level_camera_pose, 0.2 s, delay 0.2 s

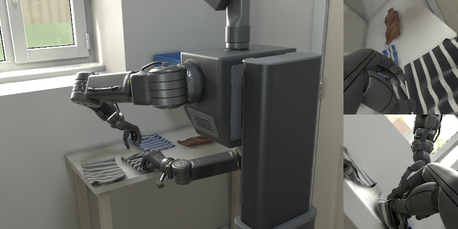R -123 587 1300, -48 60 64, -52 -78 35, 0, tips 15 35 106, 24 43 106, 4 41 107, -11 38 102, -23 40 92. L -175 543 1405, 4 100 3, -76 5 -65, 30, tips 12 -18 104, 18 -60 105, 3 -60 105, -11 -61 102, -23 -63 92. Base. Camera 1420, -1 29 96, 100 3 0
R469647575452560564448422535000t500500500i500500500m500500500r500500500l500500500 L456636601504600503424505435030t500500500i500500500m500500500r500500500l500500500 B500500500

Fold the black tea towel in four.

Rt500525489i493487494m500491495l500501500 L463641604501600501420501441023t501496500i500502500m500502500r500501500l500502500
